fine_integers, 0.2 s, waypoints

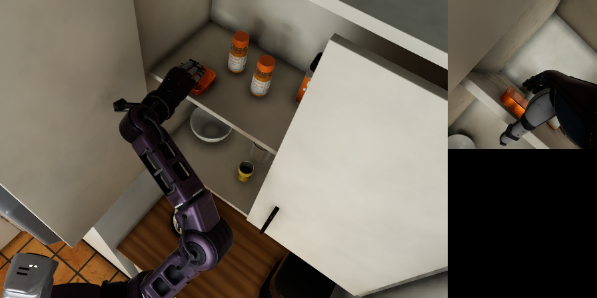R 493 -322 1736, 51 -38 -77, 61 -46 64, 81, tips 13 -11 103, 18 89 104, 3 90 105, -10 90 102, -23 87 86. Camera -51 -267 2359, 49 -17 -86, -17 -98 9
49302,-32235,173591,22287,11099,4060,8060,1266,-1061,10320,1776,8943,10411,325,8955,10507,-1045,9036,10193,-2316,8672,8639

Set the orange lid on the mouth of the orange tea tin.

49407,-32177,172081,22263,11051,4277,7982,1278,-938,10357,1768,8873,10397,328,8926,10503,-1052,9042,10198,-2330,8724,8600
